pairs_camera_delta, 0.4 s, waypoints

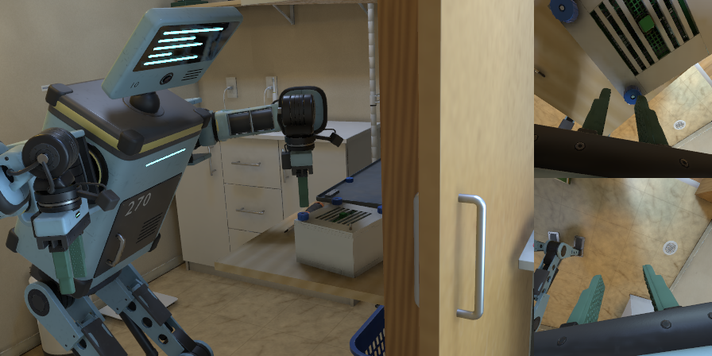R -313 162 923, 7 96 26, 0 26 -97, 50. L 86 49 1323, 7 96 26, -4 26 -96, 32. Base. Camera 542, -7 -96 -26

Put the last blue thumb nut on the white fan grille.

R: position x=+0 y=+0 z=+1 rotation rx=+0.0 ry=+0.0 rz=+0.1 | L: position x=+38 y=-46 z=+116 rotation rx=-1.5 ry=-21.7 rz=-5.6 grip=+4
